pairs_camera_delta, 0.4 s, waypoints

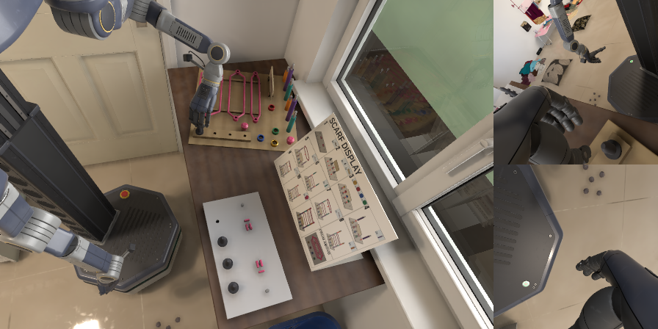R -564 417 1071, -83 1 56, 31 83 45, 96, tips 15 -12 123, 21 106 124, 4 106 125, -13 107 122, -28 104 102. L -171 -167 1010, -11 52 84, 40 -76 52, 28, tips 15 -25 125, 21 -69 125, 3 -68 126, -13 -69 121, -28 -71 110. Base. Camera 1656, 12 -51 -85

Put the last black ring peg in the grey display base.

R: position x=+0 y=+0 z=+0 rotation rx=+0.0 ry=+0.0 rz=+0.0 thumb thumb_x=+0 thumb_y=+0 thumb_z=+0 | L: position x=-7 y=+3 z=+32 rotation rx=+0.3 ry=+0.4 rz=+1.0 grip=-1 thumb thumb_x=+0 thumb_y=+0 thumb_z=+0 index index_x=+0 index_y=+0 index_z=+0 middle middle_x=+0 middle_y=-1 middle_z=+0 ring ring_x=+0 ring_y=+1 ring_z=+0 little little_x=+0 little_y=+0 little_z=+0 | base forward=+0 left=+0 turn_left=+0.0
